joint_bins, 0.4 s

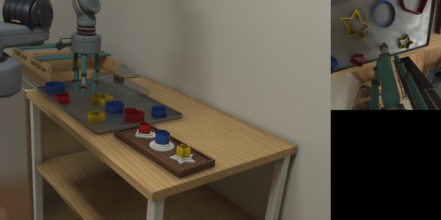R joints -12 -19 34 129 -6 21 0, 460 184 940, -1 -1 -100, 45 -89 0, 55. Torso joints 853. Camera -185 -1093 1397, 59 74 -34, 80 -60 8

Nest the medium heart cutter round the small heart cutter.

95 124 144 96 124 146 162 110 128
